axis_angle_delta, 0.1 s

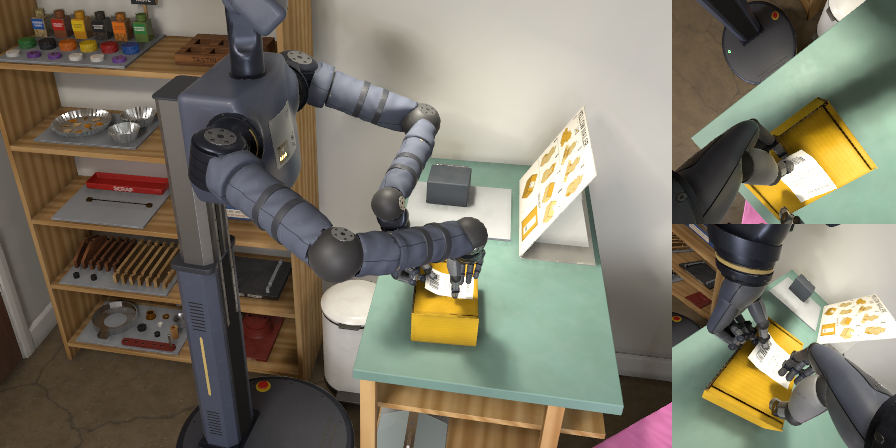R 527 -62 975, 0 -3 -100, -11 99 -3, 34, tips 15 22 124, 21 71 125, 4 72 125, -13 72 122, -28 75 109. L 461 -2 943, 81 10 -58, 57 8 82, 0, tips 16 -43 124, 17 -53 125, 7 -45 63, -10 -43 56, -22 -42 51. Base. Camera 648 -1350 1951, -25 81 -54, 96 28 -2

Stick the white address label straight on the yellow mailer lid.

right position: -0.2 2.8 -1.8; rotation: 0.35 -0.05 0.94 3.2; gripper: 3.4; thumb: 0.0 0.0 0.0; index: 0.0 0.0 0.0; middle: 0.0 0.0 0.0; little: 0.0 0.0 0.0
left position: 0.0 0.0 0.0; gripper: 0.0; thumb: 0.1 -1.0 -0.4; index: 0.1 0.9 -0.3; middle: 0.0 0.0 0.0; ring: 0.0 0.0 0.0; little: 0.1 0.1 0.1
base: 0.0 0.0 0.0
